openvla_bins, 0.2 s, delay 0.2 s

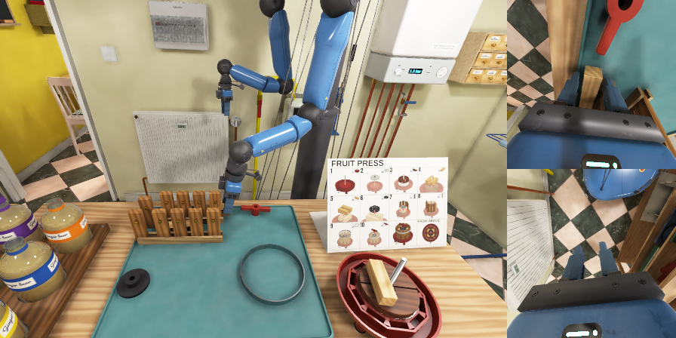R -149 -303 1262, -5 85 53, 41 50 -76, 30. L -97 132 861, -25 84 49, 14 53 -84, 45. Base. Camera 617, 5 -85 -53

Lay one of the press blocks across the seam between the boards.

128 128 128 128 128 128 81 128 128 128 128 128 128 13 128 128 128
